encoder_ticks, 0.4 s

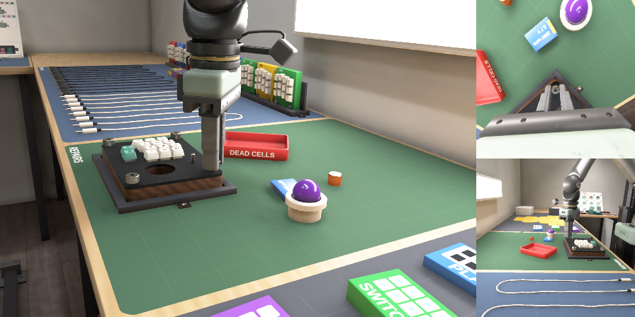R joints 106 38 41 113 -37 43 -95, 172 -451 47, 0 0 -100, -79 61 0, 15. Torso joints 480. Base. Camera -315 -247 235, 84 -42 -34, -43 -90 3
3258,2479,2519,3334,1631,2536,965,15,480,0,0,2048

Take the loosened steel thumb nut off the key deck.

3340,2535,2639,3333,1517,2592,516,0,481,0,0,2048
